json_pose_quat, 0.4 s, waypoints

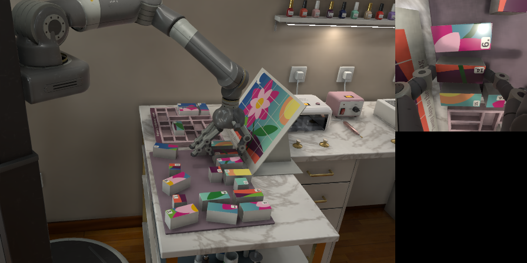R 549 -307 53, 1 0 -100, -81 58 -1, 81, tips 0 -55 176, 30 120 160, 0 50 178, -30 117 164. Base. Camera -403 -1050 717, 66 61 -44, 70 -71 6
{"arm": {"position": [0.549, -0.307, 0.053], "rotation": [0.002, -0.458, 0.889, -0.002], "gripper": 0.081, "thumb": [0.000, -0.055, 0.176], "index": [0.030, 0.120, 0.160], "middle": [0.000, 0.050, 0.178], "ring": [-0.030, 0.117, 0.164]}, "base": [0.000, 0.000, 0.000]}

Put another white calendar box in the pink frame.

{"arm": {"position": [0.549, -0.306, 0.058], "gripper": 0.065, "thumb": [0.000, -0.044, 0.175], "index": [0.030, 0.108, 0.169], "middle": [0.000, 0.035, 0.176], "ring": [-0.030, 0.108, 0.170]}}
